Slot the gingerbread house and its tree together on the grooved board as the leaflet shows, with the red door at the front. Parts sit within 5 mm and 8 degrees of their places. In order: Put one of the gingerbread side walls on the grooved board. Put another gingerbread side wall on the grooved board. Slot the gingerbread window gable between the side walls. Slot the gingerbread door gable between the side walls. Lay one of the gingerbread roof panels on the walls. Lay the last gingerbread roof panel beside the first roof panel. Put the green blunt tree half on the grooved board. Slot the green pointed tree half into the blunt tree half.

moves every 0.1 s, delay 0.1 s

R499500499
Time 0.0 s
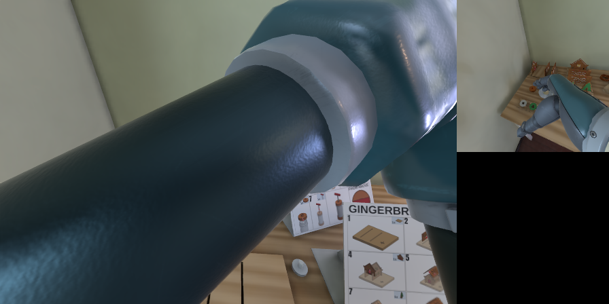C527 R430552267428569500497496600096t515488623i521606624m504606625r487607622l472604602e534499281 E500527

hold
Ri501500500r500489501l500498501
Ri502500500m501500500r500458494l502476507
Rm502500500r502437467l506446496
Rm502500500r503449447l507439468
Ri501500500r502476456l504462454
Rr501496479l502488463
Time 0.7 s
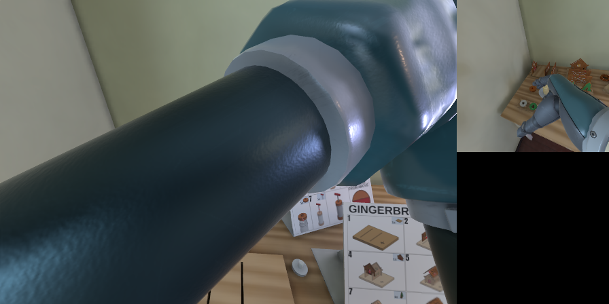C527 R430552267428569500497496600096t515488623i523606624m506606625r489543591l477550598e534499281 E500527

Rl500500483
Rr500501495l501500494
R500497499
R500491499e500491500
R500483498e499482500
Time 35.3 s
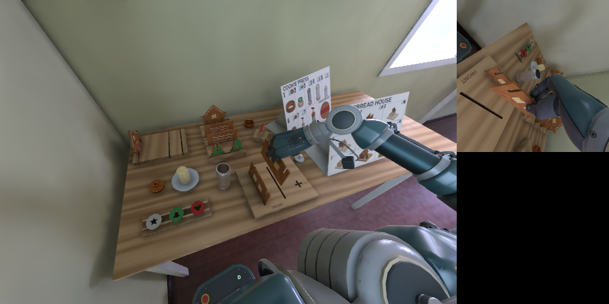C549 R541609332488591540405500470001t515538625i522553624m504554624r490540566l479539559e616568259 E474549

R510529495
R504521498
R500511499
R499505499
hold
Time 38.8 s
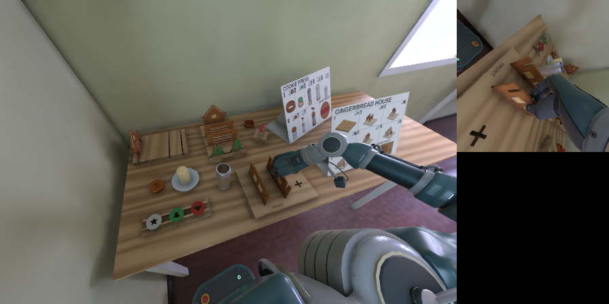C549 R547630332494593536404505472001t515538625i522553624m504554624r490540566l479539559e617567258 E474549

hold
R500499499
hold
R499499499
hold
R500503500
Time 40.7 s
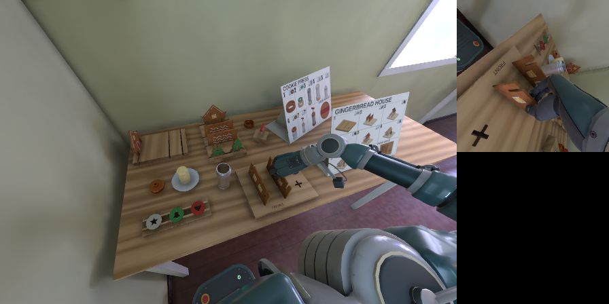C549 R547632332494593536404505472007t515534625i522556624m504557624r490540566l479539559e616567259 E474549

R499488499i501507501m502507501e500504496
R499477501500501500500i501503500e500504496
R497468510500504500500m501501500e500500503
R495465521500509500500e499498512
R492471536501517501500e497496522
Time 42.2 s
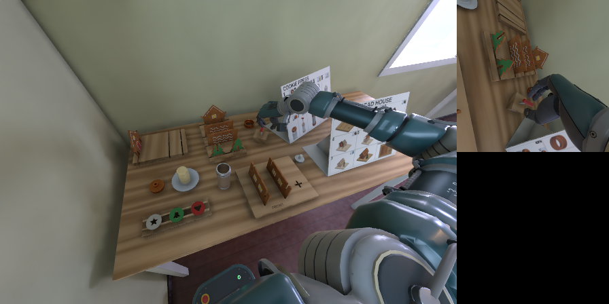C549 R539607381522593529420500560024t515527625i524566625m506566625r490540566l479539559e604557294 E474549

R492492540501519500500e472487532
R495493531501514500500
R497493522502509500500
R498497510501505500500
R499499503
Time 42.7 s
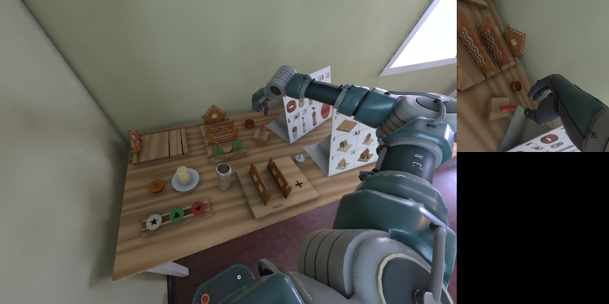C549 R536603401529593522443499582024t515527625i524566625m506566625r490540566l479539559e592551309 E474549

R500500499
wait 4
R500499498
hold
hold
hold
B500500505
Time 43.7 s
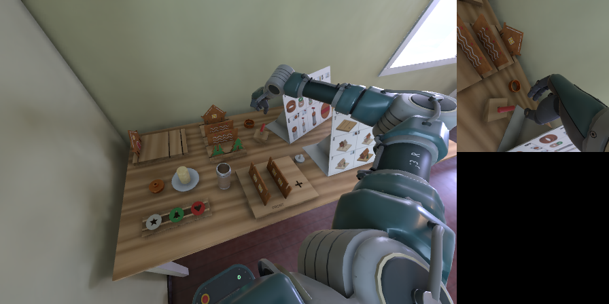C549 R536603402530593522444498583024t515527625i524566625m506566625r490540566l479539559e591551310 E474549

B501500518
B502500537
R498500499 B502500553
B502500561
B503501559
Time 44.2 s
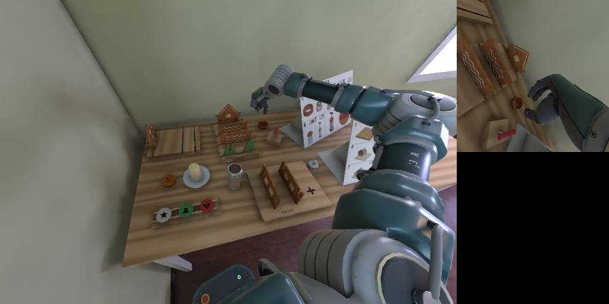C549 R536603402530593522444498583024t515527625i524566625m506566625r490540566l479539559e593551308 E474549

B502501549
B501500533
B500500515
hold
hold
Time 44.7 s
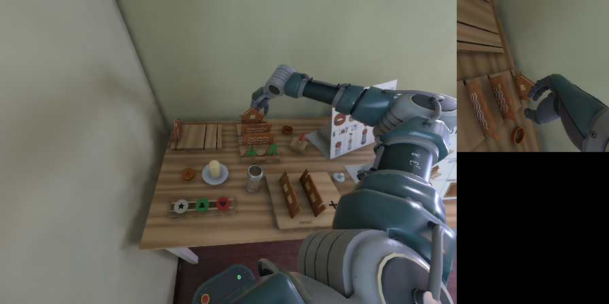C549 R536603401530593522444499583024t515527625i524566625m506566625r490540566l479539559e591551310 E474549

hold
hold
R497498508500503500500
R496496518500508500500
R492494529501514500500
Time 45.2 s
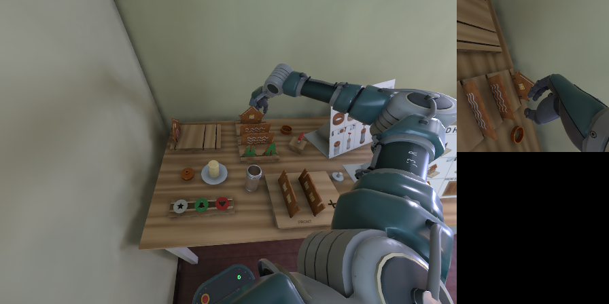C549 R536602404530593521447498585024t515527625i524566625m506566625r490540566l479539559e590551311 E474549

R491493536501519501500
R490493540501522501500
R491494540501522501500
R491496535502519500500e448497523
R493499528502515500500
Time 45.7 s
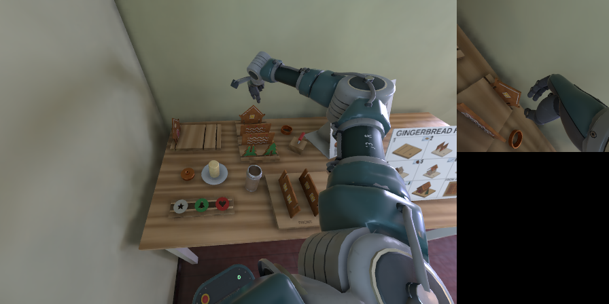C549 R532600424534594509480498598024t515527625i524566625m506566625r490540566l479539559e569549325 E474549

R496501519502510500500
R498505510501506500500
R499504503
R499501500501501500500
R500499499
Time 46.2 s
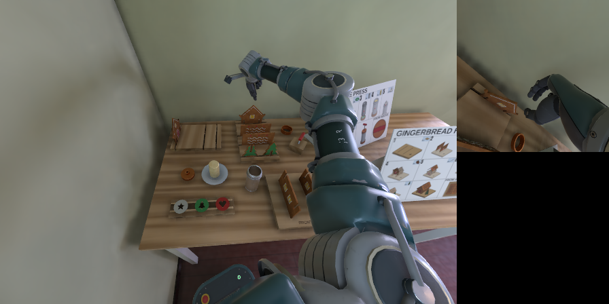C549 R530602432535594505493497600024t515527625i524566625m506566625r490540566l479539559e554550330 E474549

hold
hold
R499499498
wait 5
R500498497
hold
hold
hold
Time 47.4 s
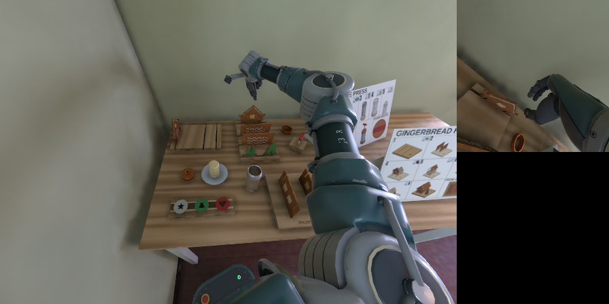C549 R530602432535593506493496600024t515527625i524566625m506566625r490540566l479539559e553550330 E474549

R500508499
R500518499
R500524500
R500525500
R500526498500500500500
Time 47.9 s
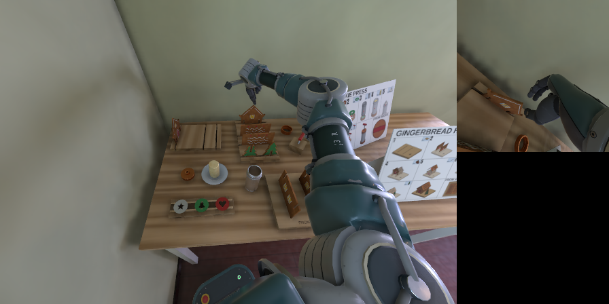C549 R530610433535594506493496600024t515527625i524566625m506566625r490540566l479539559e552553331 E474549

R500525497
R499521498
R499517498
R500509498
R500502497
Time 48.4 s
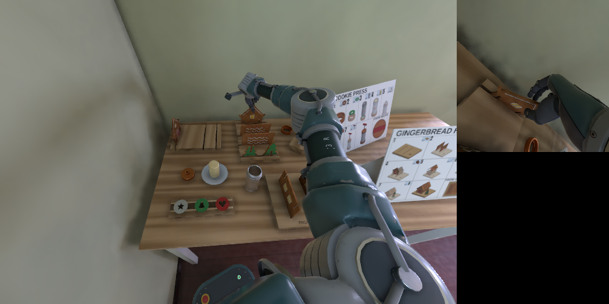C549 R530621433535594506494497600024t515527625i524566625m506566625r490540566l479539559e550560331 E474549

hold
hold
Rt501509500i497492500m498492500
Rt501514499i498492500m498491501
Rt501513499i498492500m499491500
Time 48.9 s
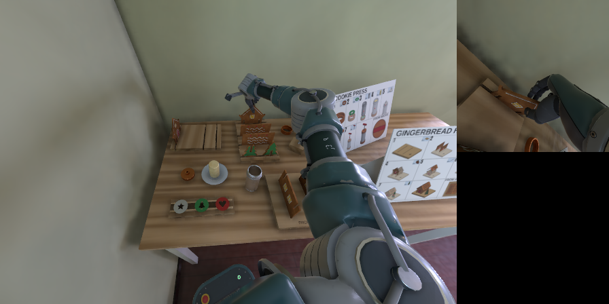C549 R530622433535594506494496600016t516531625i522562625m505562626r490540566l479539559e551560331 E474549

Ri499492499m500494499
hold
Rt500506499i500492498m500494498
Rt500509497i500489496m500493497
Rt500512496i499487495m500492497
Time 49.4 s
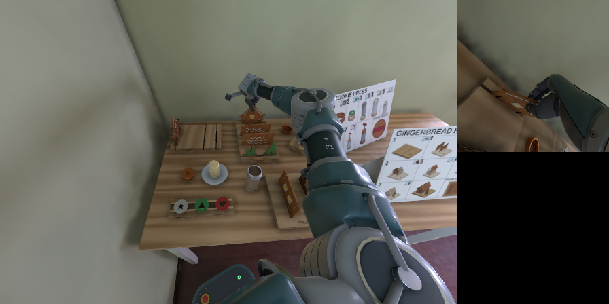C549 R530622433535594506494496600003t516538625i521555625m504556626r490540566l479539559e551560331 E474549

Rt500515494i499486494
Rt500519493i498485493m500493497
Rt501523491m501494497
hold
R500497498
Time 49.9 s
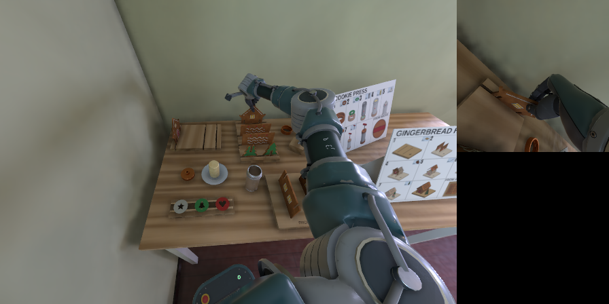C549 R530622433535594506494496600001t514537625i518553624m504553625r490540566l479539559e551560331 E474549

R500487498
R500475495
R503464483e520479496
R507459471e534472489
R511457462e541475484
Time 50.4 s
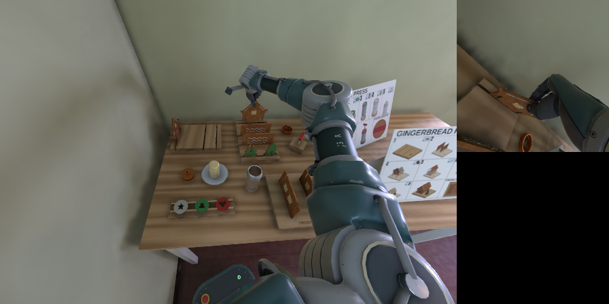C549 R532611428535593506493496600001t514537625i517553624m504553625r490540566l479539559e556555330 E474549

R511458457
R511458456499500500500
R511459456499499500500
R511460456499497500500
R511461456499495500500
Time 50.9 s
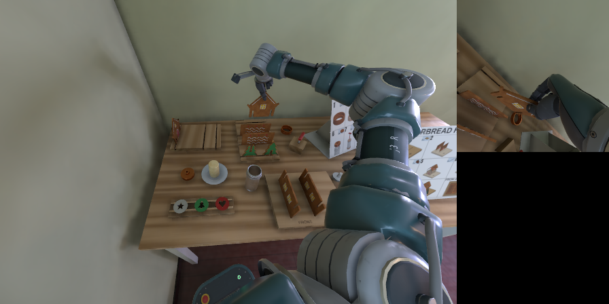C549 R538589407535593507492495600001t514537625i517553624m504553625r490540566l479539559e578545319 E474549

R510465460499495500500
R509469465499496500500
R506476473
R504483481499498500500e509498491
R501491489e504496495
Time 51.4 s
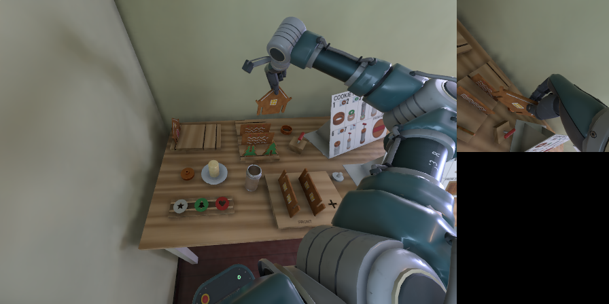C549 R542573390534594509485496599001t514537625i517553624m504553625r490540566l479539559e591545309 E474549

R500496495e502499498
hold
hold
hold
hold
B496502497
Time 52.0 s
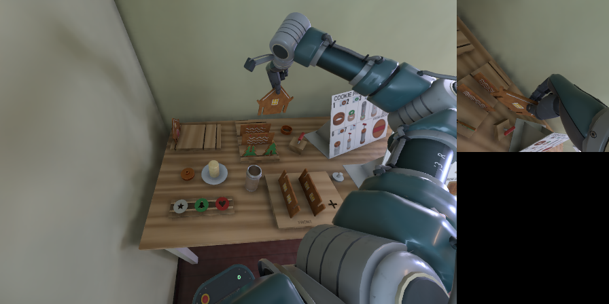C549 R543572388534594509484496599001t514537625i517553624m504553625r490540566l479539559e593544307 E474549

B487509490
B474518481
B462526473
B456530469
B456530469
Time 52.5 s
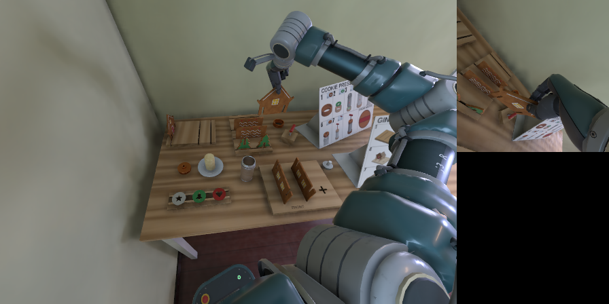C549 R543572387534594509484496599001t514537625i517553624m504553625r490540566l479539559e592544309 E474549

B463526474
B474518482
B488509491
hold
hold
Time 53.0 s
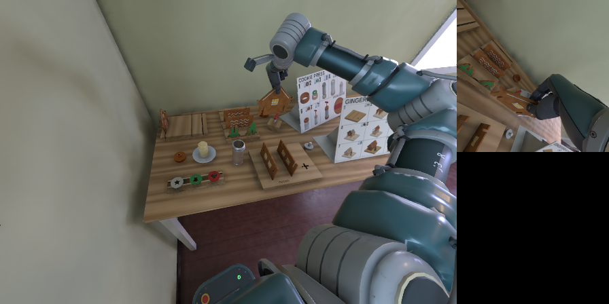C549 R543572389534594509484496599001t514537625i517553624m504553625r490540566l479539559e593544309 E474549

hold
hold
hold
hold
hold
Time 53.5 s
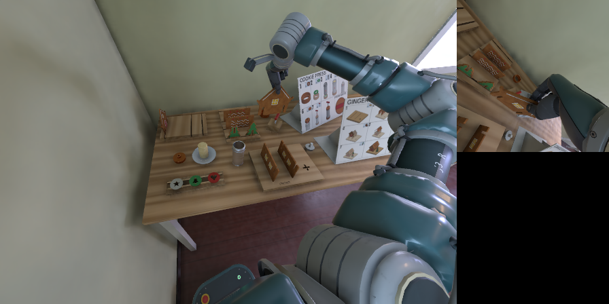C549 R543572388534594509484496599001t514537625i517553624m504553625r490540566l479539559e593544307 E474549

hold
hold
R502508489
R505518479500499500500
R508529470499498500500
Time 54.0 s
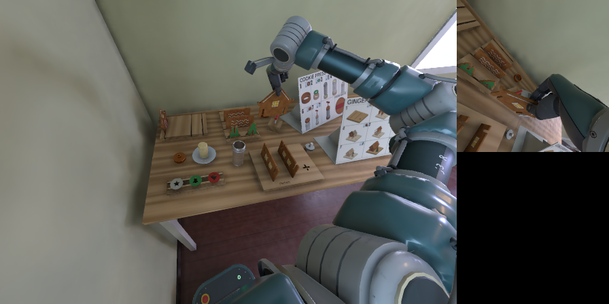C549 R544575385534594509484497599001t514537625i517553624m504553625r490540566l479539559e594545306 E474549

R509536465498498501500
R508538467498498501500
R506534473498498500500
R503526484
R501519493
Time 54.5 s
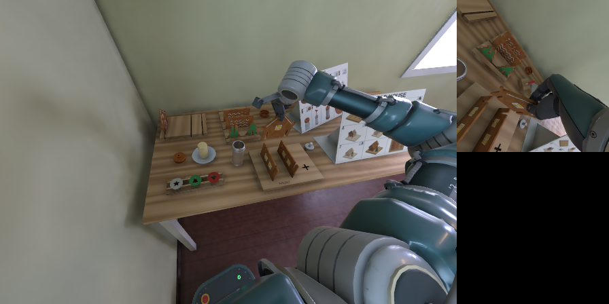C549 R547593371533594508480499598001t514537625i517553624m504553625r490540566l479539559e603554296 E474549

R500510497
R499504498
hold
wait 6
R499499499
hold
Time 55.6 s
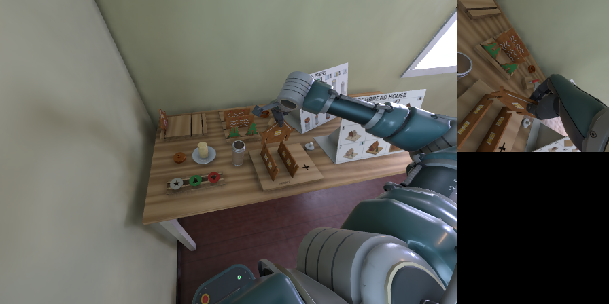C549 R548597370533594507480499598001t514537625i517553624m504553625r490540566l479539559e604556294 E474549

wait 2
R501501498499499501500
R503503497498498501500
R502504498
R500505498
R499508498
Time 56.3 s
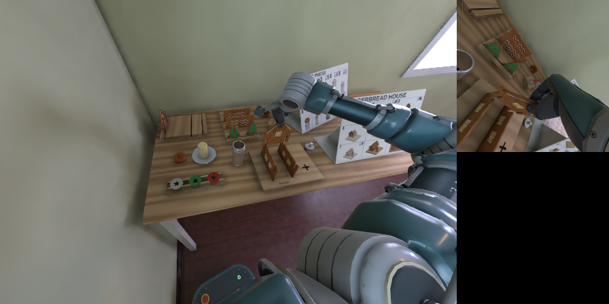C549 R548599370532595506479501598001t514537625i517553624m504553625r490540566l479539559e605556293 E474549

R500510498
R500512498
R499513498
R499512499
R499510499
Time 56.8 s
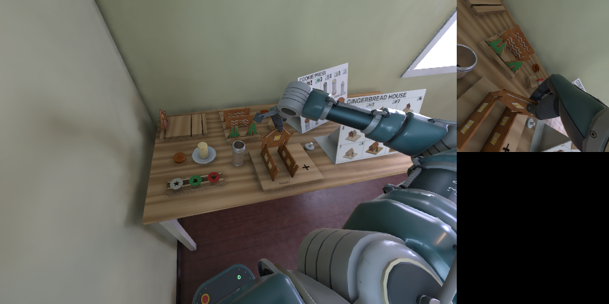C549 R549605370532594506479501598001t514537625i517553624m504553625r490540566l479539559e605557293 E474549

R500507499
R500505498
R499504498
R499504498
R499504499
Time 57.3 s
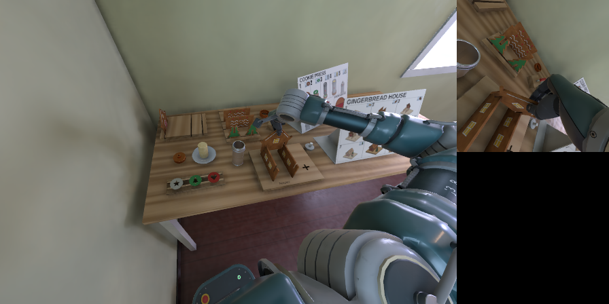C549 R548609370532594506479501598001t514537625i517553624m504553625r490540566l479539559e605557293 E474549

R499505499
R499504498
R499503498
R499502498
R499502499
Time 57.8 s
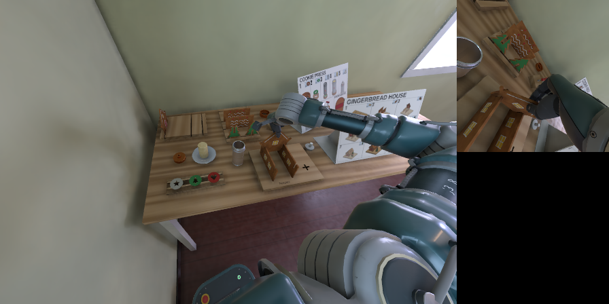C549 R548612370532594506479501598001t514537625i517553624m504553625r490540566l479539559e605557294 E474549

hold
hold
hold
R499503498
R499508498
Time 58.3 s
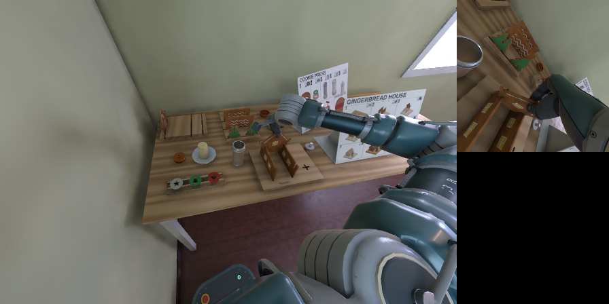C549 R548613370532594506479501598001t514537625i517553624m504553625r490540566l479539559e605557294 E474549

R499511498
R500511498
R500509498
R499508499
R499505499
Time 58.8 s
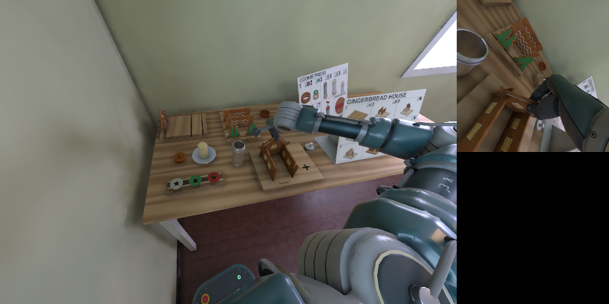C549 R548618370532595506479501598001t514537625i517553624m504553625r490540566l479539559e604558294 E474549

hold
hold
Rt500502499i501500500m500501500
Rt500499500i500499500m500499500
Ri500501500m500501500
Rt500499500i499501500m500501500
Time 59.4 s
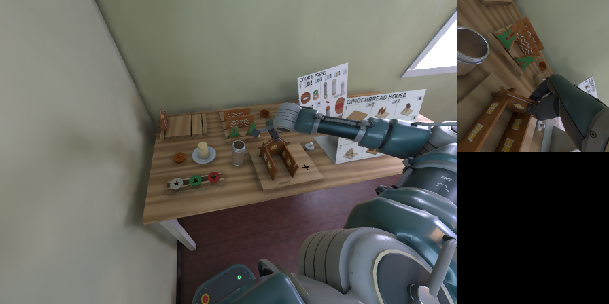C549 R548619370532594506479501598003t513535625i518554625m504554626r490540566l479539559e604558295 E474549

Rt500499500i499502500m500503500
Rt500498500i499503500m500504500
Rt501492499i500510500m500509500
R499497498i504510501m501509500
R499486498i506508501m501507500
R498474499t501498500m502503500
